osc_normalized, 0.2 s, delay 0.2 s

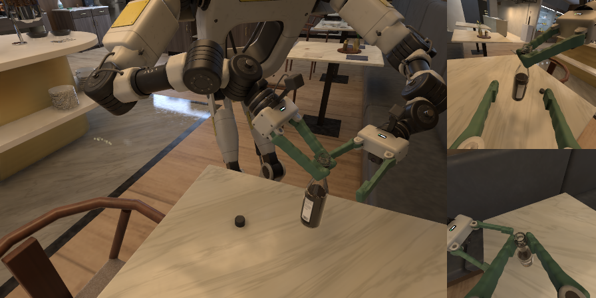R 678 -155 225, 71 41 -57, 50 -86 1, 20. L 663 -91 168, 15 -93 -34, -99 -16 0, 104. Camera 999 -478 538, -79 28 -54, 35 94 -2

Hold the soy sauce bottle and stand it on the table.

[-0.004, 0.032, 0.002, 0.000, 0.000, 0.000, 1.00, 0.017, -0.079, -0.028, 0.000, 0.000, 0.000, -0.68]
